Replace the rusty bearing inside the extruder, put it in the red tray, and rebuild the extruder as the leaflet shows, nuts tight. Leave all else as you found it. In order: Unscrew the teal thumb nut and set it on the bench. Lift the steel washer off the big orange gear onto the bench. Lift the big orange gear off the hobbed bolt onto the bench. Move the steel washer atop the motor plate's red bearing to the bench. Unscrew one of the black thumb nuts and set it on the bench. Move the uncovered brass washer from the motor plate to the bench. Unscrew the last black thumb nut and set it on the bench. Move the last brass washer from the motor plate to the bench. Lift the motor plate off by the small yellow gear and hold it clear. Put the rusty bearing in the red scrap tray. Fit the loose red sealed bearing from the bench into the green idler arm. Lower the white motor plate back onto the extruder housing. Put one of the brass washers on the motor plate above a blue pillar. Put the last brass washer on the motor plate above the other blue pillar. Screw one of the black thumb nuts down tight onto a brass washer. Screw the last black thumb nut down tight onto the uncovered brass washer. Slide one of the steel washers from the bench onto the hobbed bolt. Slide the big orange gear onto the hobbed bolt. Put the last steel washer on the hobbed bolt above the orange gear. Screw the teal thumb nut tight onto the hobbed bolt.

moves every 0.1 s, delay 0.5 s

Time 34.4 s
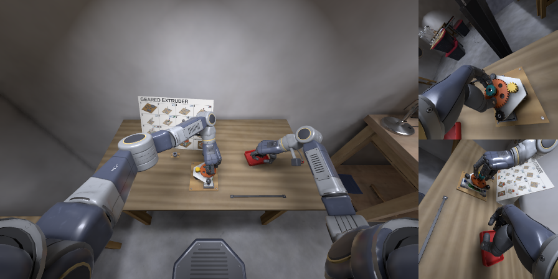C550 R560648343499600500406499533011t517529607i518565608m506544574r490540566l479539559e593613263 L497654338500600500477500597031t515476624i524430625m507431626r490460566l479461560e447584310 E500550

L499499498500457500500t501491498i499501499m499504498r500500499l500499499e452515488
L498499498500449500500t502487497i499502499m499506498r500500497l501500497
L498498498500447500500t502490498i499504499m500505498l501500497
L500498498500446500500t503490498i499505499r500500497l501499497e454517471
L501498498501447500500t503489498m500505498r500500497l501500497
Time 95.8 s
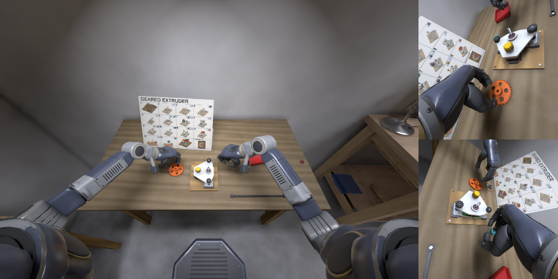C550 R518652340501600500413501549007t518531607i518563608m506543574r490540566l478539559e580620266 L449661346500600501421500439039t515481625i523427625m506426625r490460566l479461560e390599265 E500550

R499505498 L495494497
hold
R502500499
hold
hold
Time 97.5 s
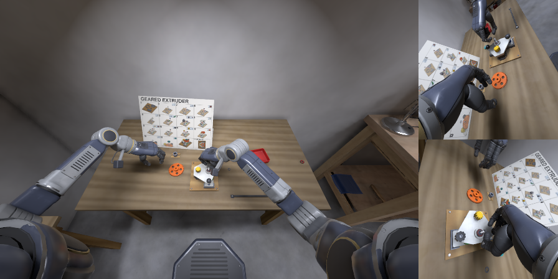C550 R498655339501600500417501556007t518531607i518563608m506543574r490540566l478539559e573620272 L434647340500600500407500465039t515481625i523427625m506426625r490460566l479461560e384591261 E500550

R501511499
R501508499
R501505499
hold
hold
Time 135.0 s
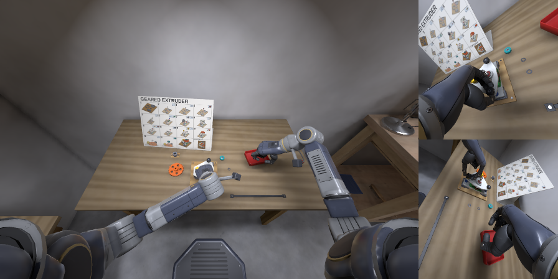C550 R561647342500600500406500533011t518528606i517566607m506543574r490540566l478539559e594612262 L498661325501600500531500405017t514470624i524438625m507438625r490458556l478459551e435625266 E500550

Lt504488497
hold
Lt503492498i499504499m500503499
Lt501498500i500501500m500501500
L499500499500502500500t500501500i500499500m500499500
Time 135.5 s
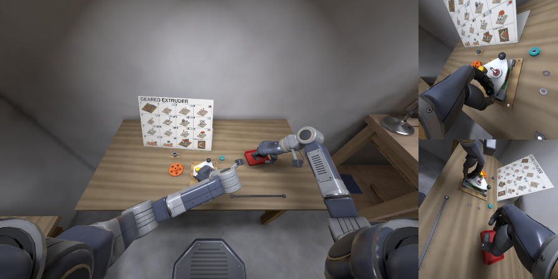C550 R561647342500600500406500533011t518528606i517566607m506543574r490540566l478539559e594613262 L498662325500600501570500429017t514471624i524439625m506438624r490457556l478459551e445622274 E500550

L499500498500505500500t500502500i500498500m500498500
L499499498500510500500t500503500i500497500m500497500
L500497498500527500500t500504500i500495500m500496500r500500501e478505487
L499496499500543500500i500494500m500495500r500503503l500501501
L498497499500547500500t501502500i499496500r500502506l501502505e468508467
L499498500500545500500r500501504l501501504
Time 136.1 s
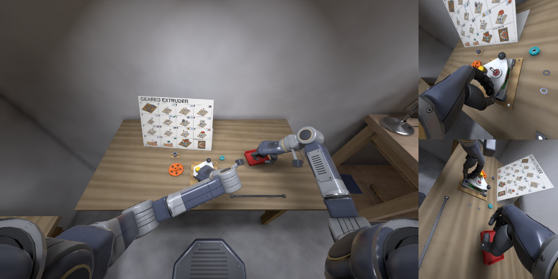C550 R561647342500600500406500533011t518528606i517566607m506543574r490540566l478539559e594613262 L498662325500600500569500428020t514472624i524438625m507437625r490457556l478459551e445622274 E500550

L499499501500547500500r500500506l501501506e468497483
L499499501500551500500r500500504e456485504
L498499501500551500500l500500504
L498500499500550500500r500500502l500500502
L499500499500548499500
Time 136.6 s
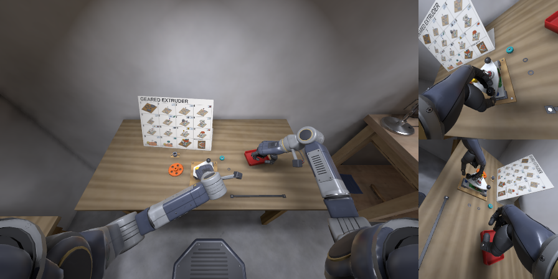C550 R561647342500600500406499533011t518528606i517566607m506543574r490540566l478539559e594613262 L498661324500600500519500402030t514476624i524431625m507431625r490460559l478460553e433625264 E500550

L499499499499545499500
L499498500499543500500
L499498501500542500500
L500498501500542500500
L500499500500545500500
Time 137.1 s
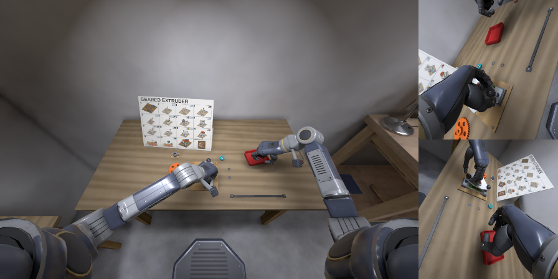C550 R561648342500600500406500533011t518528606i517566607m506543574r490540566l478539559e595613262 L499661324499600500432500427031t515476624i523431625m507430625r490460565l479461559e412616268 E500550

L500499499500549499500
L500499499500552499500
L499502500500554499500e546485532
L499503500500544499500
L500501499500522500500
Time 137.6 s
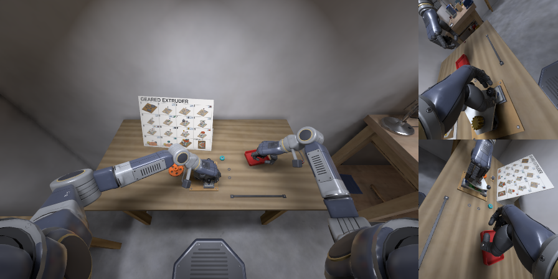C550 R561648342500600501406500533011t518528606i517566607m506543574r490540566l478539559e595613262 L498661324499600500400499501031t515476624i523431625m507430625r490460566l479461560e407597289 E500550

hold
L498499499
hold
hold
Lt500497500i500503500m500503500
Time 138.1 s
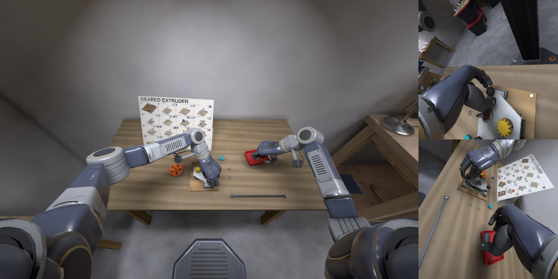C550 R561648342500600500406500533011t518528606i517566607m506543574r490540566l478539559e594613261 L498662324500600500441500580031t515476624i523431625m507430625r490460566l479461560e426591304 E500550

Lt500496500i500505500m500504500
L499500499500499500500t500496500i500505500m500504500
L499500498500498500500t500496500i500505500m500504500
L499499498500498500500t500496500i500505500m500504500
L499499499500497500500t500501500i500505500m500504500
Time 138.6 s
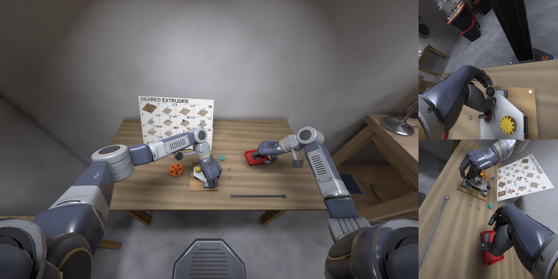C550 R561647342500600501406500533011t518528606i517566607m506543574r490540566l478539559e595613262 L498662324500600500445500583031t515476624i523431625m507430625r490460566l479461560e428591305 E500550

L500499499500496500500i500501500m500505500
L500499499500491500500t500496499i500502499m500501500
L499499499501474500500t501490498i499504499m500501499r500500498l500500498e475507487
L499499499501456500500t501487497i499505498m499502498r500500497l501500497
L500498498500449499500t502491498e460512471
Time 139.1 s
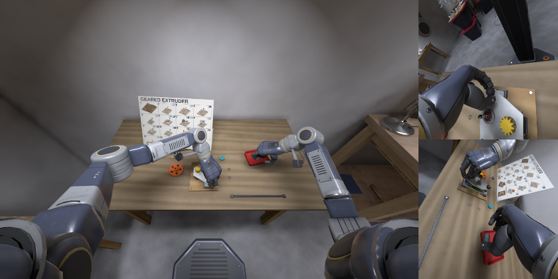C550 R561647342500600500406500533011t518528606i517566607m506543574r490540566l478539559e595613262 L498662324500600500443500582021t515472624i524437626m507436625r490460566l479461560e427591304 E500550

L500498499500449499500t503491498r500500497l501499497
L501498499500453500500t503490498i499506499m500504499r500500497e476514471
L501498499500456500500t503489498l500500498e486520470
L501499500500457500500t503489497i499507498r500500497l500500498
L500499500500456500500m500504498l500500498e504530466
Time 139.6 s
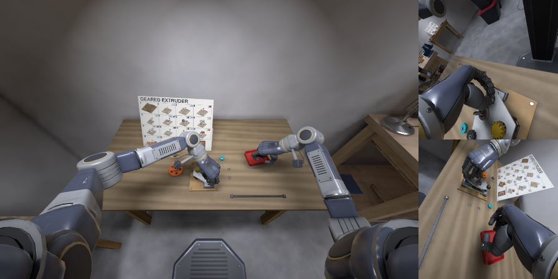C550 R561647342500600500406499533011t518528606i517566607m506543574r490540566l478539559e594613261 L498661324499600500415499553018t514471624i524438626m506437625r490460564l479461558e416594298 E500550

L499500501500455500500r499499497l500499498
L499500500500454500500t504489497l500499498
L498500500501452500500
L498501499500452501500
L498502498500452501500r500499499l500499499e547522479
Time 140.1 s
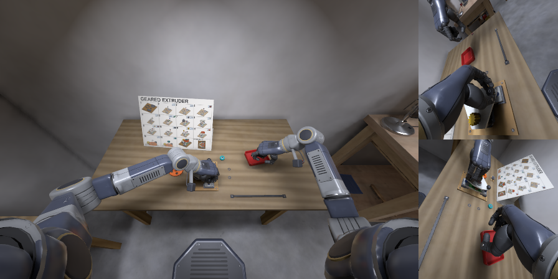C550 R561647342500600500406500533011t518528606i517566607m506543574r490540566l478539559e595613262 L498661324499600500405499468017t514470624i524438626m506438625r491460560l479460554e405603282 E500550

L498503497500454501500
L498503497499457501500e530502518
L498503497499458501500i498507498r500498499
L499502499499454501500
L499501499499452501500
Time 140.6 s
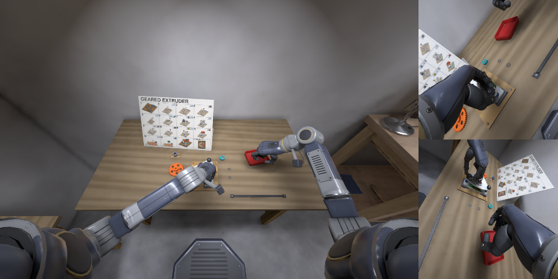C550 R561647342500600501406500533011t518528606i517566607m506543574r490540566l478539559e595613262 L498661325501600500464501407017t514471624i524439626m506438624r490459557l479459552e422624260 E500550

L500500498500467502500
hold
L499500499499498501500
hold
Lt503490498i499505499m500502500
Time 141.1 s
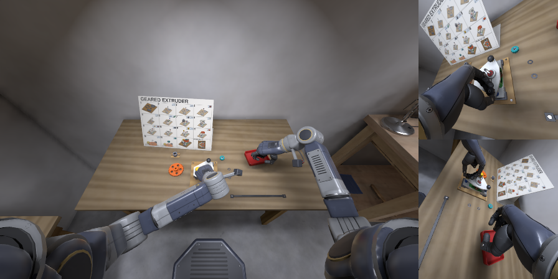C550 R561647342500600501406500533011t518528606i517566607m506543574r490540566l478539559e595612262 L498662325502600500547500412017t514471624i524439626m506439624r490457556l478458551e439625268 E500550

Lt501496500i500502500m500501500
L499500499499502500500t500501500i500499500m500499500
L500500498499504500500t500502500i500498500m500498500
L500500498500508500500t500503499i500497499m500497499e493500499
L499498498500524500500t500504500i500496500m500496500
